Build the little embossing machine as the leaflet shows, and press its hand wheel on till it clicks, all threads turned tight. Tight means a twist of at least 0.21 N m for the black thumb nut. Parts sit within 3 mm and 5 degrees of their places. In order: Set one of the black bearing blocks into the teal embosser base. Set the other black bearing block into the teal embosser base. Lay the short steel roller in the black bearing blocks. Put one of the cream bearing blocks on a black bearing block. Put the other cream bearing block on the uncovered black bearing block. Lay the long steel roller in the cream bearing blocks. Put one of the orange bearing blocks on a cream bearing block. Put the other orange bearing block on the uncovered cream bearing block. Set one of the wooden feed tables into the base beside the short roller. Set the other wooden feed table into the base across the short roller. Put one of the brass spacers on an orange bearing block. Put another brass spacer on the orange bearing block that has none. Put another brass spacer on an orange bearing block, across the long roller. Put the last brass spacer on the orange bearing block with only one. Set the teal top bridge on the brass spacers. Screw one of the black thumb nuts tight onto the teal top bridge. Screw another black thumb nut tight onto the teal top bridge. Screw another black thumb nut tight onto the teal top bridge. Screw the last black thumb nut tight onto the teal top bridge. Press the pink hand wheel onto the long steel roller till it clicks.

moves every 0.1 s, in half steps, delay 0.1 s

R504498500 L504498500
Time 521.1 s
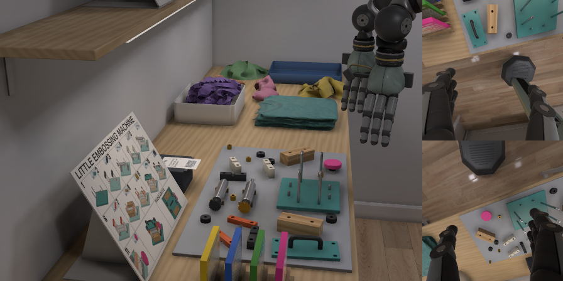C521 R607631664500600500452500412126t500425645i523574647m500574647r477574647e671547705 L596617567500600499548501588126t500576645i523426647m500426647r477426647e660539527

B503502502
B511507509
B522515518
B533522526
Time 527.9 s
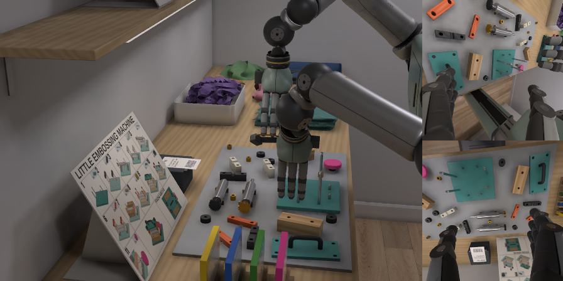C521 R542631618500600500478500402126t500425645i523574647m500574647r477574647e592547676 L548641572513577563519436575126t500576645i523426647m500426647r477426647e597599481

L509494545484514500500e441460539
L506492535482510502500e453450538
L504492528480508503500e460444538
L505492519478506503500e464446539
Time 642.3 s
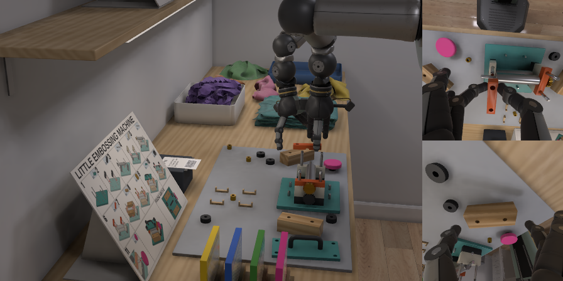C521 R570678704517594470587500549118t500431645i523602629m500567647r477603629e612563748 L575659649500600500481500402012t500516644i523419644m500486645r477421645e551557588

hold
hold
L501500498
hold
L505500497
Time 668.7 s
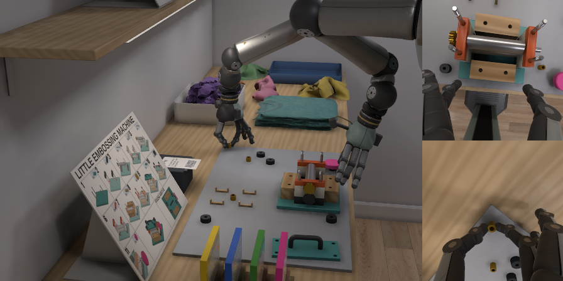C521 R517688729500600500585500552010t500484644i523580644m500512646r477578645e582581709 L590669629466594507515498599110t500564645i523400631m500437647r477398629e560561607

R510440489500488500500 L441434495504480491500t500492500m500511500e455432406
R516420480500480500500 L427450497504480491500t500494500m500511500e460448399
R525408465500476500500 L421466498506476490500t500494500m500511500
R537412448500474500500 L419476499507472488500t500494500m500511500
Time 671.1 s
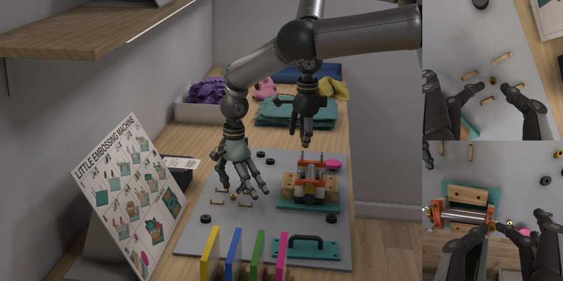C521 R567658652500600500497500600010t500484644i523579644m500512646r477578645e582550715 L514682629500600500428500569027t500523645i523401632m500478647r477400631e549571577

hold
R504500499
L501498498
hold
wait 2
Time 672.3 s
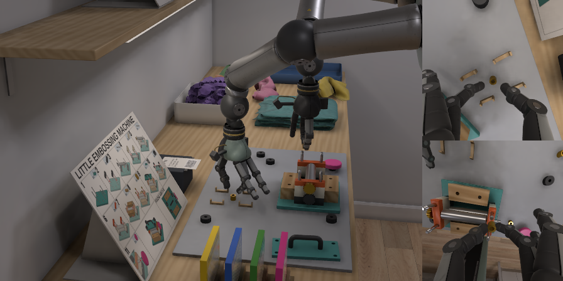C521 R567659652500600500496500600010t500484644i523579644m500512646r477578645e582551714 L514682629500600500428500569028t500523645i523401632m500478647r477400631e549571577

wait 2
R500500500
R498502499
R496504499
R494506499
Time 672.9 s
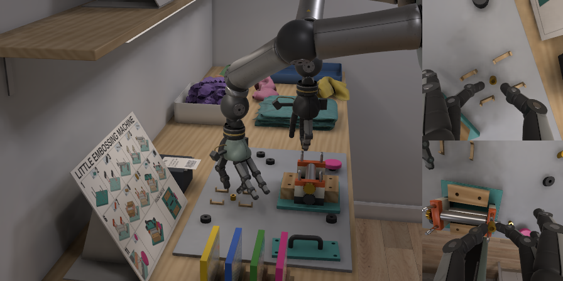C521 R567660652500600500496500600010t500484644i523579644m500512646r477578645e582551714 L514682629500600500428500569028t500523645i523401632m500478647r477400631e549571577

R496506499
R498508499
R500508500
R502508500
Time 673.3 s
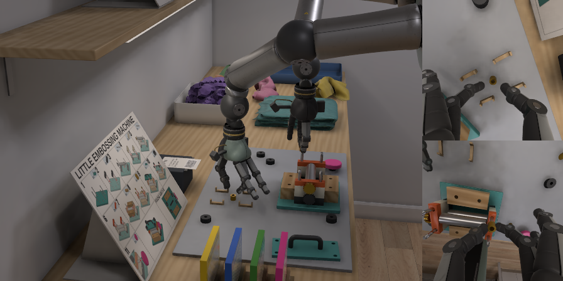C521 R565661652500600500496500600010t500484644i523579644m500512646r477578645e581552713 L514682629500600500428500569028t500523645i523401632m500478647r477400631e549571577

R504510499
R504510499
R502510500
R502508500
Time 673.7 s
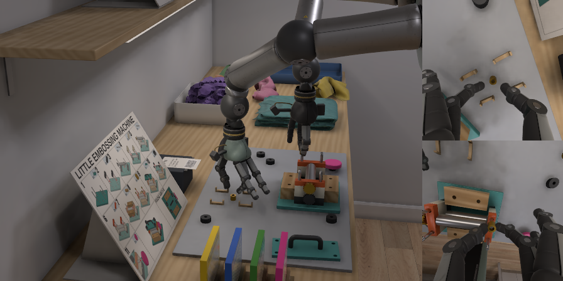C521 R566664652500600500496500600010t500484644i523579644m500512646r477578645e581554713 L514682629500600500428500569028t500523645i523401632m500478647r477400631e549571577

R502508500
R501508498
R501510498
R502510500
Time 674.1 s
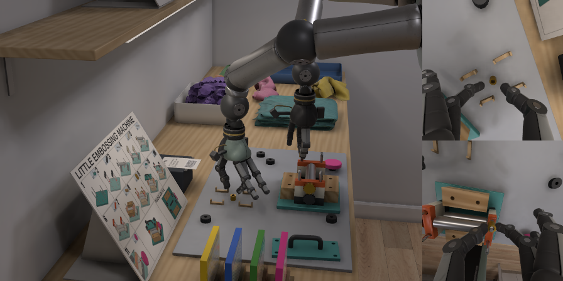C521 R565666652500600500496500600010t500484644i523579644m500512646r477578645e581555713 L514682629500600500428500569028t500523645i523401632m500478647r477400631e549571577

R502510500
R502508500
R502508500
R502506500
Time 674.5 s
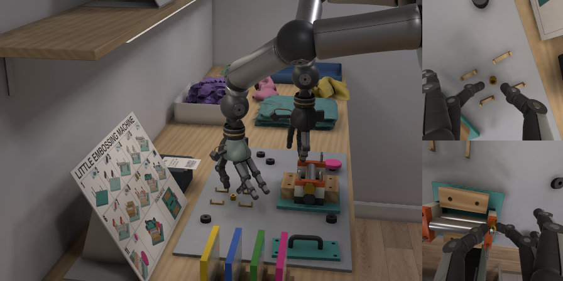C521 R565668652500600500496500600010t500484644i523579644m500512646r477578645e581557712 L514682629500600500428500569028t500523645i523401632m500478647r477400631e549571577

R502504500
hold
hold
Rt500505498m500493497 L502504500
Rt500501500m500498500 L502512501
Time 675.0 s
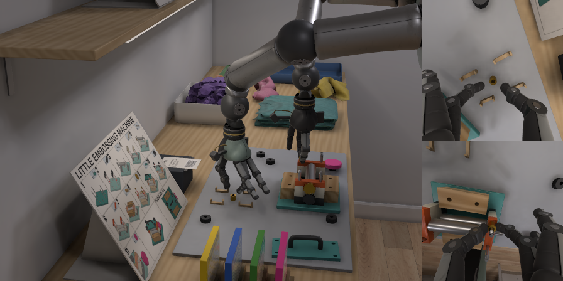C521 R565669652500600500496500600010t500484644i523579644m500511646r477578645e581558712 L514682629500600500428500569028t500523645i523401632m500478647r477400631e549571577

Rt500499500m500501500 L504520501
L504524499
Rt500499500m500501500 L502518500
R504498499t500499500 L502512500
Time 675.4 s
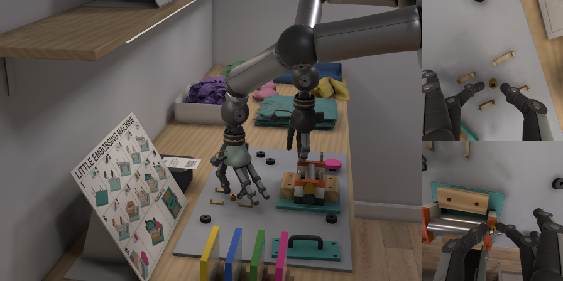C521 R565669652500600500496500600013t500482645i523579644m500513647r477578645e581558712 L514687629500600500428500569028t500523645i523401632m500478647r477400631e550574579

R504488499t500496500m500504500
R502476500t500494500i500510495m500508500r500510495
R502466500i500514492m500507500r500514492
R501460498t500497500i500514492r500514492
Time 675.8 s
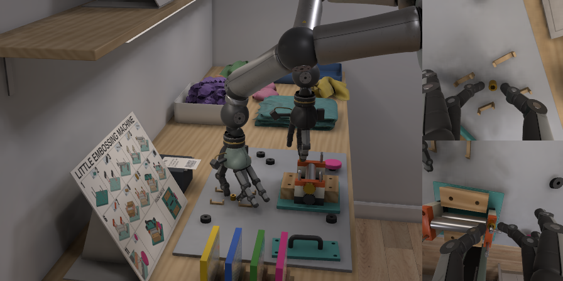C521 R566666652500600500496500600022t500478645i523583642m500518647r477583643e581556713 L514688629500600500428500569028t500523645i523401632m500478647r477400631e550575579

R501466498t500499500i500513491r500513491
R502478500t500501500i500510493r500512491
R502490500i500508494
R502496500i500505496
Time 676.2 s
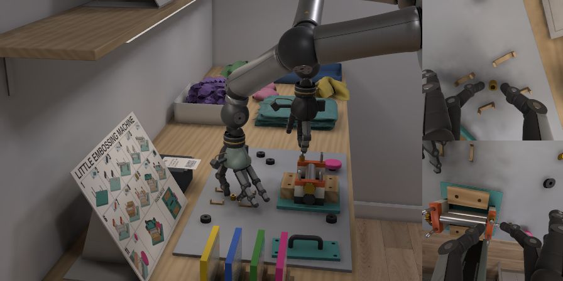C521 R566660652500600500496500600026t500477645i523599632m500521647r477599632e581552714 L514688629500600500428500569028t500523645i523401632m500478647r477400631e550575579

hold
Rr500501499
Rr500501499
hold
L502500500
L502502500
Lt500499500i500497497m500502500r500497498
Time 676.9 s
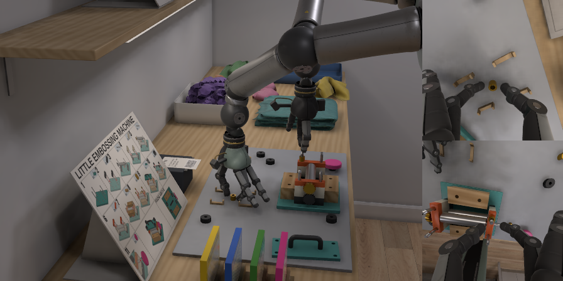C521 R566660652500600500496500600026t500478645i523602629m500521647r477602629e581552714 L514689630500600500428500569028t500523645i523401632m500478647r477400631e550575580

Lt500495500m500505500
hold
Li500496496m500505500
Lt500496500m500505500
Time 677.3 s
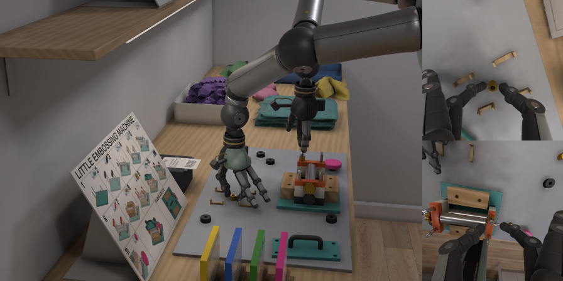C521 R566660652500600500496500600026t500478645i523602629m500521647r477602629e581552714 L514689630500600500428500569020t500520645i523402633m500482647r477398629e550575580

Lt500496500m500505500
Lt500496500m500505500
Lt500496500m500505500
Lt500499500m500503499
L503500497t500496499i500497497m500507497r500503502
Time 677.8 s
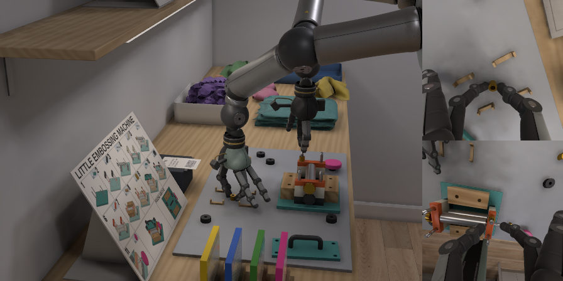C521 R566660652500600500496500600026t500478645i523602629m500521647r477602629e581552714 L514689630500600500428500569013t500516645i523402633m500486647r477398629e550575580

Lt500493497i500501500m500512494r500506505
Lt500492496i500504503m500512494r500506505
Lt500491496i500505504m500513495r500506505
L502500500i500503503r500506505
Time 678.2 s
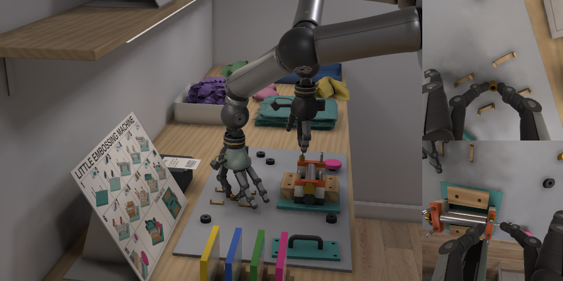C521 R566660652500600500496500600026t500478645i523602629m500521647r477602629e581552714 L514689629500600500428500569010t500516645i523406636m500488646r477402633e550575580

Li500502501r500507505
Li500502501r500507504
Li500504502r500507504
Li500505503r500507504
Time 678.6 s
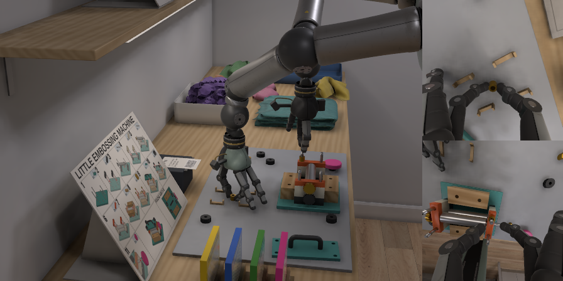C521 R566660652500600500496500600026t500478645i523602629m500521647r477602629e581552714 L514689629500600500428500569010t500515644i523410639m500488646r477408638e551575580

Li500505503r500507504
Li500505503r500507504
Lr500506503
R500496500t500499500m500501500
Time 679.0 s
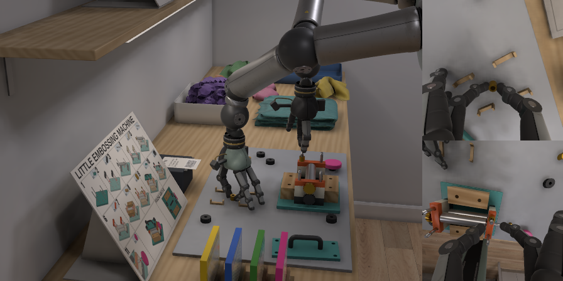C521 R566660652500600500496500600026t500478645i523602629m500521647r477602629e581552714 L514689629500600500428500569010t500515644i523416643m500488646r477418643e551575580

R496490507 L502486500
R490484519 L501474498
R475484541 L503462497500504500500
R459486561 L506452499500510500500
